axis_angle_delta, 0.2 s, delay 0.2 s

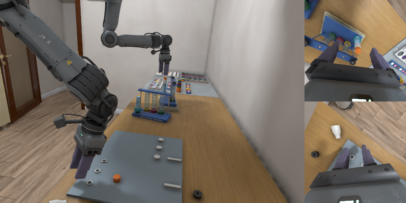R 164 -484 58, -26 -23 -94, -72 70 3, 39. L 310 386 222, 0 0 -100, -42 91 0, 94. Base. Camera 425 -903 428, -13 94 -31, 99 16 6

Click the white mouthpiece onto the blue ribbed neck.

right position: -0.6 -7.8 -0.8; rotation: -0.80 0.53 -0.27 8.7
left position: 0.0 0.0 0.0
base: 0.0 0.0 0.0
